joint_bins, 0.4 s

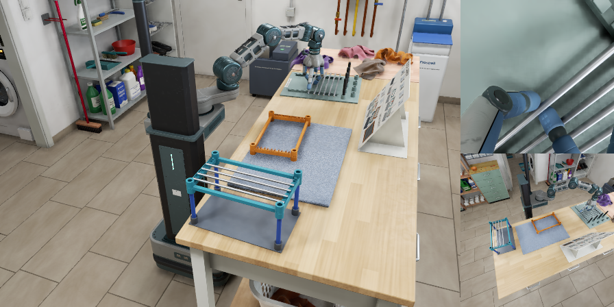R joints 42 -2 53 53 0 74 45, 582 -438 909, 0 0 -100, 8 -100 0, 5, tips 0 -9 158, 124 0 138, 0 16 157, -124 0 138. Torso joints 573. Base. Camera -1498 -877 1812, 76 35 -55, 39 -92 -4

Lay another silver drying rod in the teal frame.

128 128 128 128 128 128 128 0 128 138 122 121 128 134 128 112 117 136 128 134 128 128 128 128
